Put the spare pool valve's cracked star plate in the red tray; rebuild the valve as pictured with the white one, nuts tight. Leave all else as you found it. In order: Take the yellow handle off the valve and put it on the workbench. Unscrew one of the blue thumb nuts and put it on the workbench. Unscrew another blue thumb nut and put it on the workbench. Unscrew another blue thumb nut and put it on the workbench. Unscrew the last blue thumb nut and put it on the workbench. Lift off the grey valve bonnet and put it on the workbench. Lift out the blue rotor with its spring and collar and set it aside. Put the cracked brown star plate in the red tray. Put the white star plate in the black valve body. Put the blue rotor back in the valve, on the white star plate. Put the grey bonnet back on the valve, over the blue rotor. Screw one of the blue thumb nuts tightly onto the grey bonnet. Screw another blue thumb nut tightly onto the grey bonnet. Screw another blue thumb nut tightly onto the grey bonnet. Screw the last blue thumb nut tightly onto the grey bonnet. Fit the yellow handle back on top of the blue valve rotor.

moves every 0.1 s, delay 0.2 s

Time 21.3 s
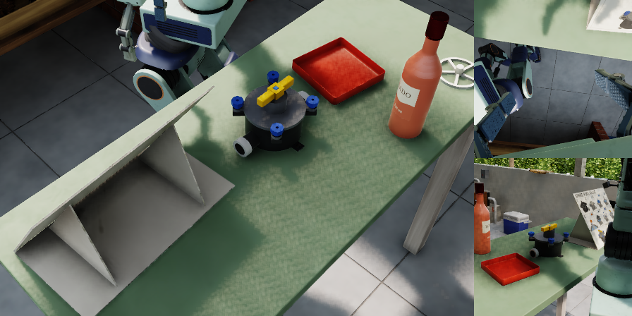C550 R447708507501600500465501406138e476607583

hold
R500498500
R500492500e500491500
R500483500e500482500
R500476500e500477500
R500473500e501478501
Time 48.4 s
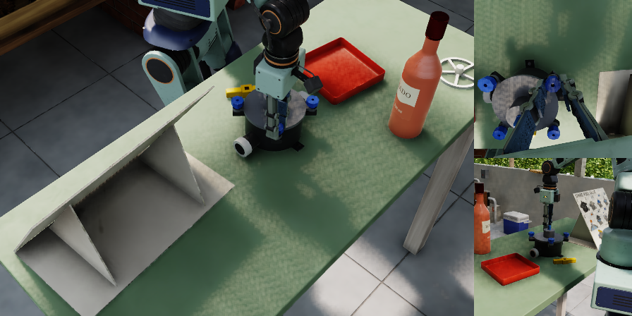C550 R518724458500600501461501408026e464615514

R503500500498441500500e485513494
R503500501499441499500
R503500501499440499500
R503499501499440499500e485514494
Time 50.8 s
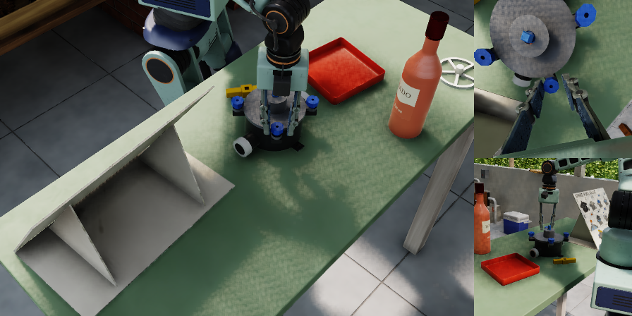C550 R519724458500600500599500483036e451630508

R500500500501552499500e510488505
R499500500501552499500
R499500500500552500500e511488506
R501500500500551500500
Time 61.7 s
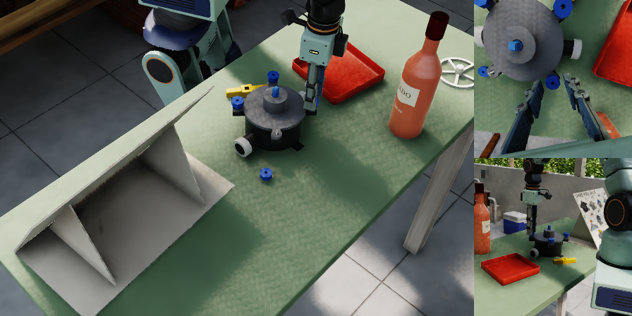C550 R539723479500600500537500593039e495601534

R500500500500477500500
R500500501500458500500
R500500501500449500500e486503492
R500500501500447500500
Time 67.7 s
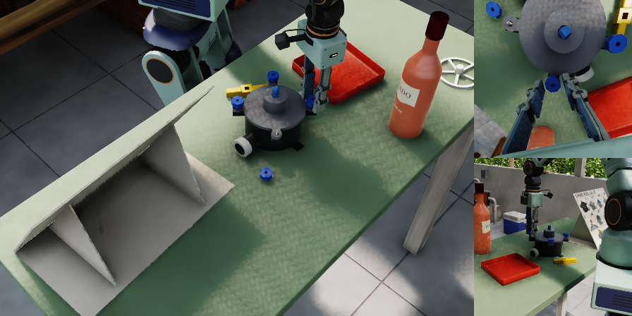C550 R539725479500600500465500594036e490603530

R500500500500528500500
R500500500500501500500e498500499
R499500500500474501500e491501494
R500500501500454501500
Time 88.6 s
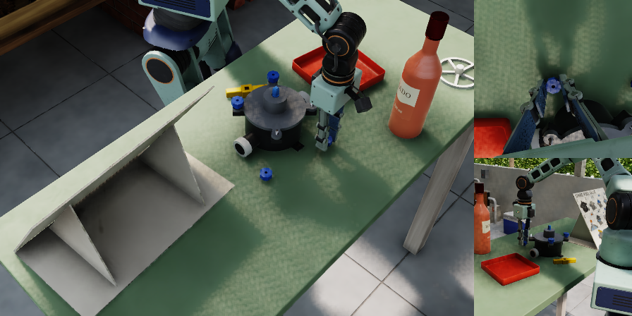C550 R547743465500600501435501424025e482628505

hold
R500502500
hold
hold
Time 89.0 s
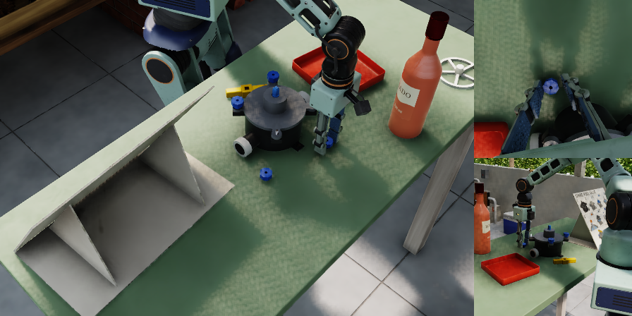C550 R547744465500600500434500424039e483629504

hold
hold
Re504496503
Re514489508
Re521485512
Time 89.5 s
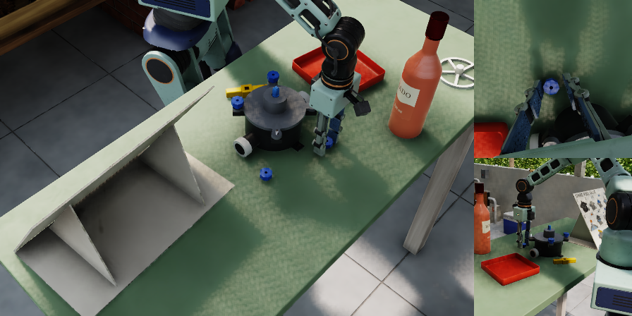C550 R547745465500600500435500424039e483629504

R500499500e524484514
Re525486515
Re524489514
Re524491514
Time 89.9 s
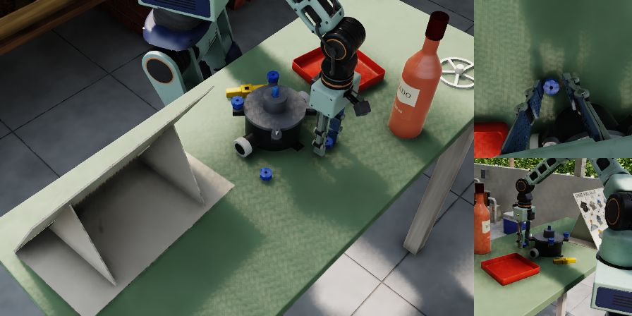C550 R547745465500600500434500424039e491624509

R499500500e524493513
R499500499500499501500e524494513
Re524496513
Re521497513
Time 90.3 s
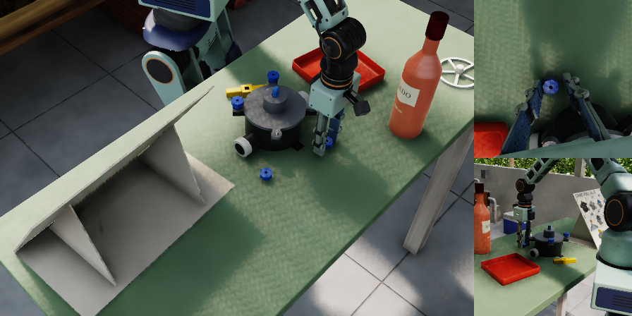C550 R547745465501600500434500425039e500620515

R500499500
hold
hold
hold
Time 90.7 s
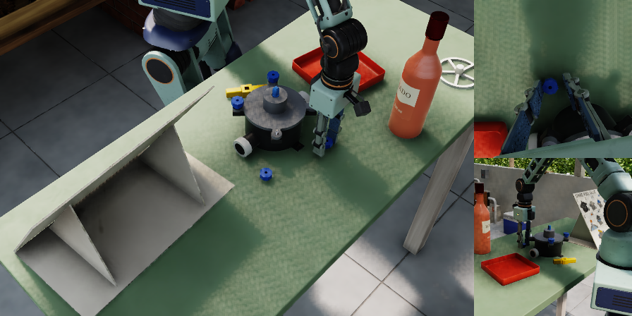C550 R547745465500600500435500424039e508619520

R500494500
R500486500500502500500
R500478501500513500500
R499474502500526500500
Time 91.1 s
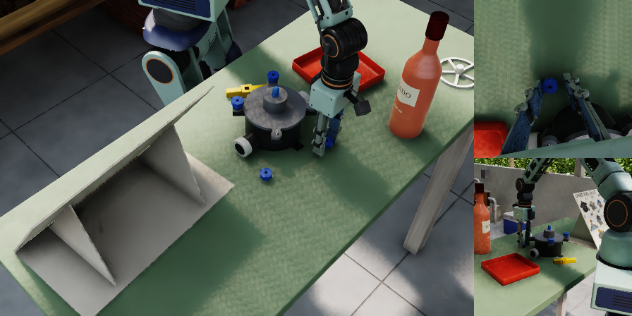C550 R547744465500600500435500424039e508618520

R497472504500537500500
R495470506500546499500
R492471509500550499500
R490472512500551500500
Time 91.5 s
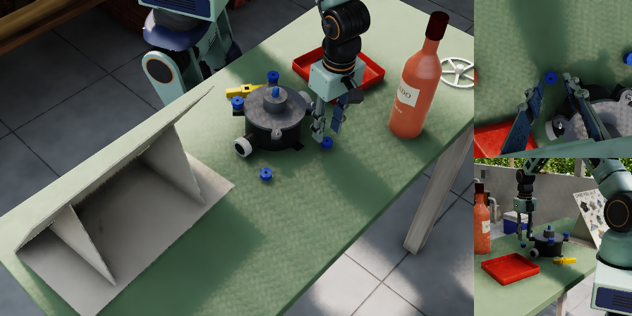C550 R546733465500600500413500451039e508612526

R488475515500551500500
R487476516500551500500
R485478518501551500500
R484481519501550500500
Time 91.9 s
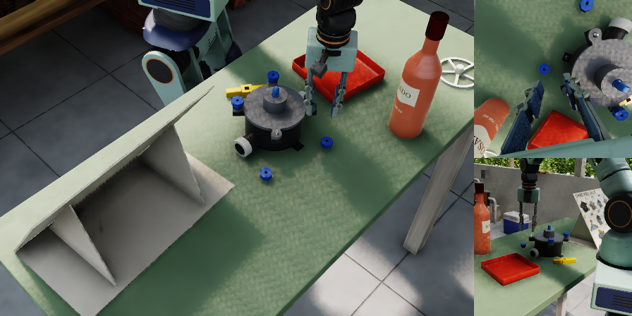C550 R542721470500600499403501524039e509604537

R483483520500550500500
R483485521500550500500
R482486522500552500500
R482488522500551500500
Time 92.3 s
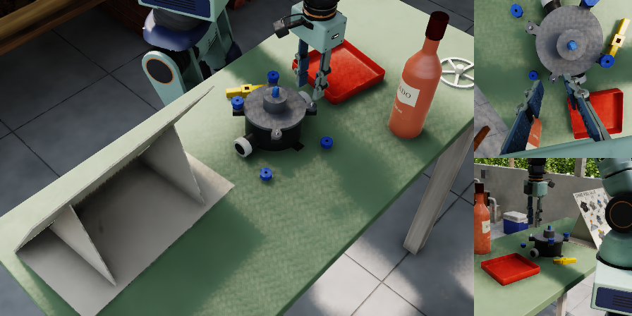C550 R535713479500600500445501584039e507597548

R482491523500550500500
R481493524501550500500
R480497524501551500500
R480501524500551500500
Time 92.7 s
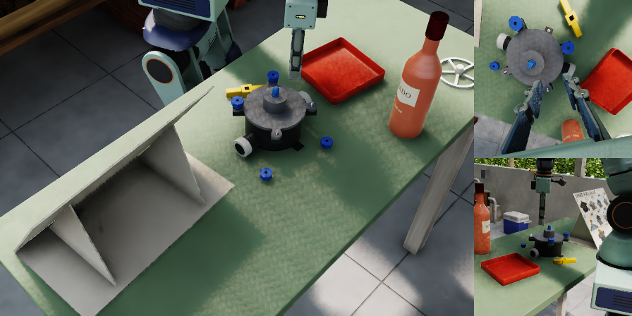C550 R527707488501600499519501598039e502591559

R484509519500547500500
R489515514500541500500
R494517507501526500500
R498515502
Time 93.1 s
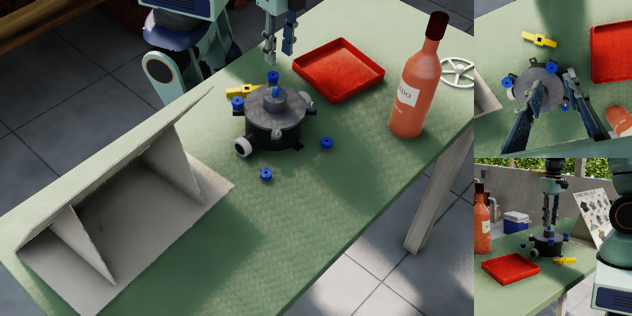C550 R519708498500600499580500560039e496588566

R500509500500502500500
hold
hold
hold
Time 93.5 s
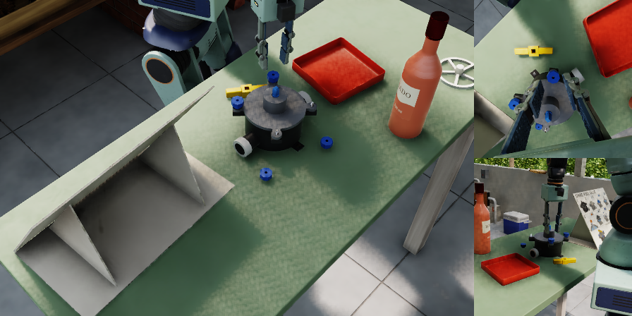C550 R518714500500600500592500540039e499589565

R500505499
R500511499
R500519499e510505489
R500524499500501500500e513507486
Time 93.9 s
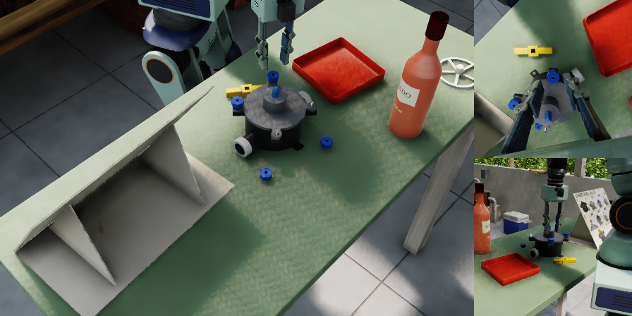C550 R518715500500600500592500540039e500589565

R500521500e512507488
R500514500500500500478e508505493
R500506500500499500500e503502496
R501501500500494500500
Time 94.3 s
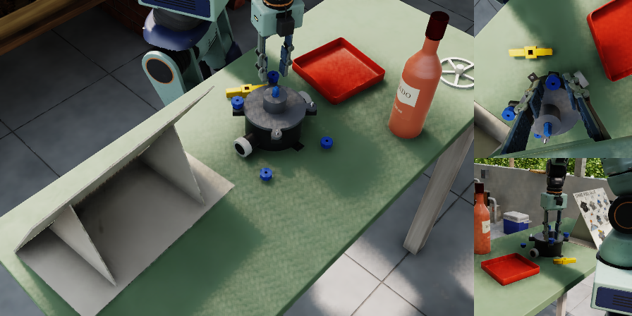C550 R518724499500600500592500539039e505592560

R501500500500474500500
R500500500500453500500
R501500500500443500500
R501500500500442501500
